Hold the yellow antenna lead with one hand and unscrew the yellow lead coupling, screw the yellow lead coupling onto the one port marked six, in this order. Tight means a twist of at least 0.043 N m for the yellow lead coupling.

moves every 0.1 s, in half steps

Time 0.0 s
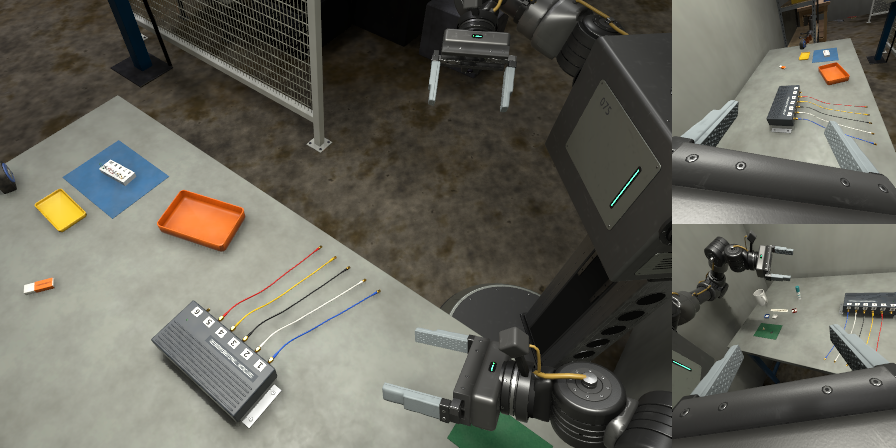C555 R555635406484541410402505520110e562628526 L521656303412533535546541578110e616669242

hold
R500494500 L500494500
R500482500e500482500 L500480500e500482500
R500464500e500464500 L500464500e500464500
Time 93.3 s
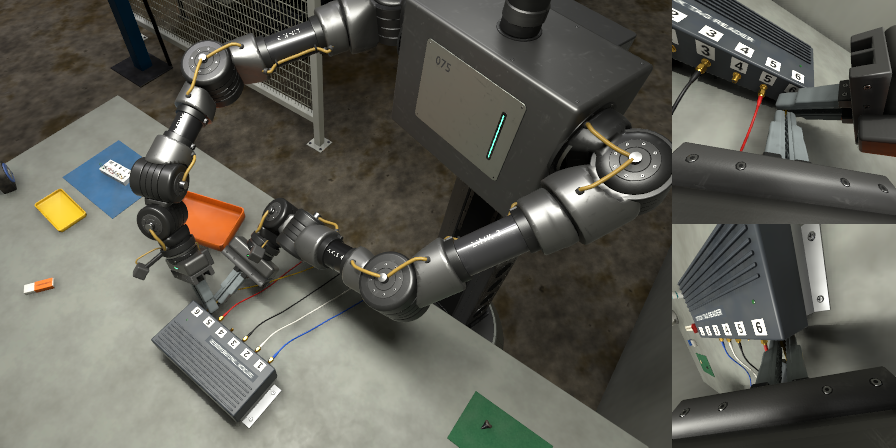C555 R434727355535578449437560549008e439646442 L437725359436548440424474560002e524675340

L500500500
hold
hold
R500500500509500514510
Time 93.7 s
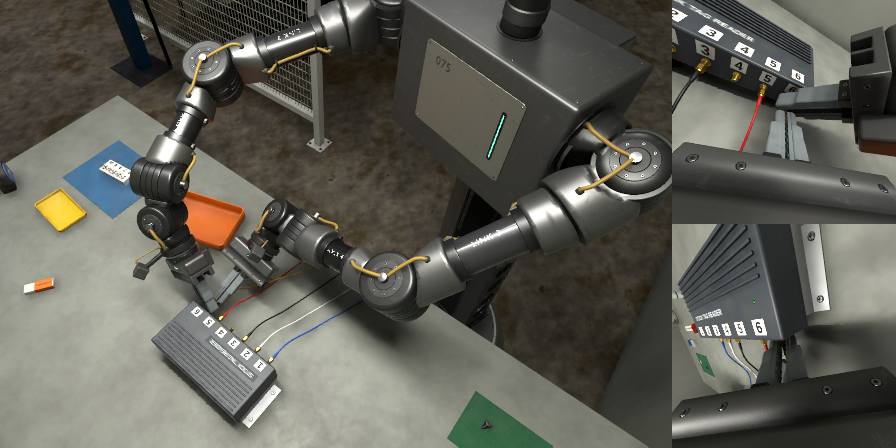C555 R434727355535579449437560549008e439646442 L437725359436548440424474560002e524675340

R499500501522500530507
R500502503540500551500
R500502503555500567500 L500500500500502500500
R499502501563500580500
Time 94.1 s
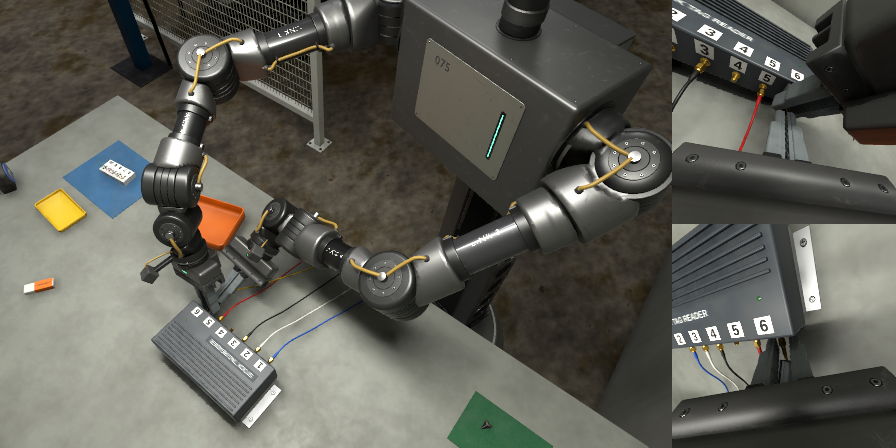C555 R434728355508595470424526560015e441637431 L437725359436548440424474560002e524675340

R497498500563500583500 L501498499
R497494500551500566500
R497494500534500546485
R497498503509500514500
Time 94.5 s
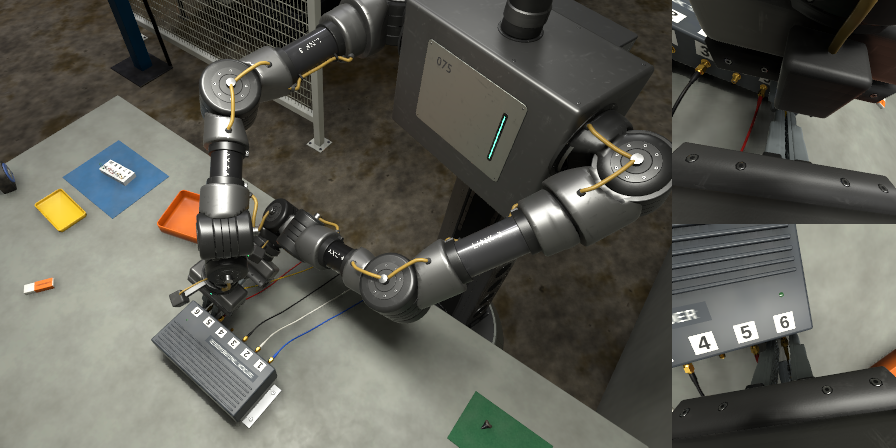C555 R434727355465594503425470559015e455632406 L437725359436548440425474560002e524675340

R500502503486500482500
R503504500463500448500e426500605
R505504497447500430500 L500500500
R507502495440500420500
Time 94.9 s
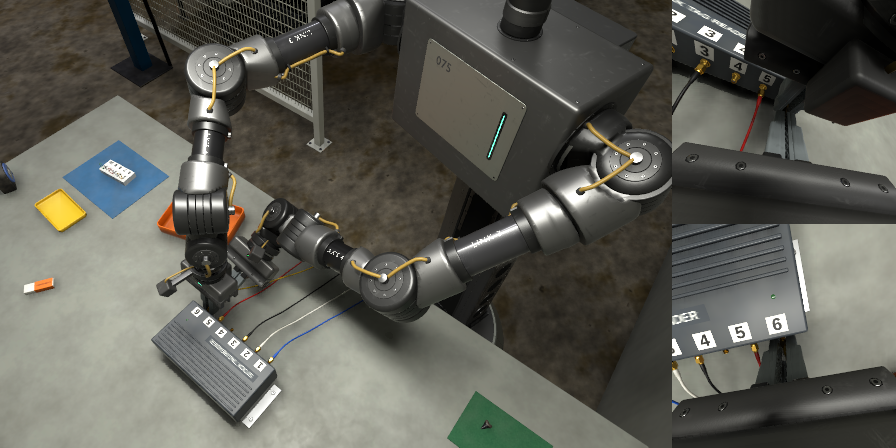C555 R434727355491598484422503562008e445632421 L437725359436548440424474560002e524675340

R505500497437500420500
R503500497448500435500
R501500499466500460510
R500500500492502491507
